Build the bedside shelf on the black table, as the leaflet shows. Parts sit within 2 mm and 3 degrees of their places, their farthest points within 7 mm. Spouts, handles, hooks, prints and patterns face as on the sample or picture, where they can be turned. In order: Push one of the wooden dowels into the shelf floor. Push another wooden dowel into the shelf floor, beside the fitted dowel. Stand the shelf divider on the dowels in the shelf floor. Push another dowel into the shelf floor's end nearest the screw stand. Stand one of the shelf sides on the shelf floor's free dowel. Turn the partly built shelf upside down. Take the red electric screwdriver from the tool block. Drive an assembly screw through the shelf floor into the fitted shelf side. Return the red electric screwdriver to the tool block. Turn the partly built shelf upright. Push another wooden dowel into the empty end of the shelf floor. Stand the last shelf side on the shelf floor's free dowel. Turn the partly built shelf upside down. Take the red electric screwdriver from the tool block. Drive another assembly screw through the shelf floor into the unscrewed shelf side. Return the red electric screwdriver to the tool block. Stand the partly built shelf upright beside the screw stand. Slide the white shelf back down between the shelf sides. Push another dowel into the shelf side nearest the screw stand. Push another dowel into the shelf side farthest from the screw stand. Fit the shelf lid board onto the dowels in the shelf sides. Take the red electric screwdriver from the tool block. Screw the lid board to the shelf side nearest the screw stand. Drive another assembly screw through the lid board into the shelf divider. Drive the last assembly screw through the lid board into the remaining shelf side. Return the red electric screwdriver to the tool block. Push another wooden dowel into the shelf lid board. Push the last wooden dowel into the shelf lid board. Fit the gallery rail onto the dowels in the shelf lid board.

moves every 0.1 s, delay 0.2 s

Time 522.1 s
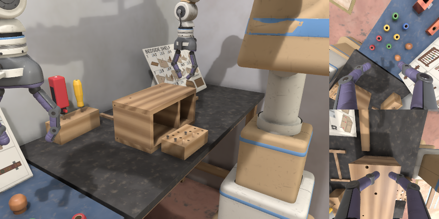C521 R519559497500600500583500445020t500482646i500518647e559467526 L436553352501600501401501487062t500540646i500461647e484469335

hold
hold
hold
L502498501
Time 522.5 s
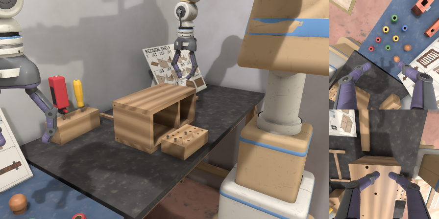C521 R519559497500600500583500445020t500482646i500518647e559467525 L436553352500600500401500487062t500540646i500461647e484469335

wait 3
R501496500e499500498 L502496501e497498504
R501490500e499498499 L502490501e497496504
R502483501e499494500 L502482500e497494503
R502476501e500488500 L502475500e497488502
R502473500e499485499 L503472500e498481504
